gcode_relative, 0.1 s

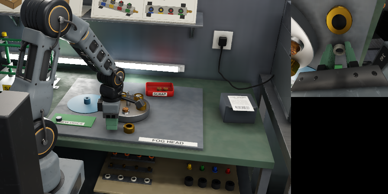R 357 -158 35, 0 0 -100, -99 -13 0, 27. Base. Camera -670 -404 698, 88 11 -47, 14 -99 3

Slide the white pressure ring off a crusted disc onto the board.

G91 G1 X0.5 Y0.0 Z-2.1 A0.0 B0.0 C0.0 S21.4
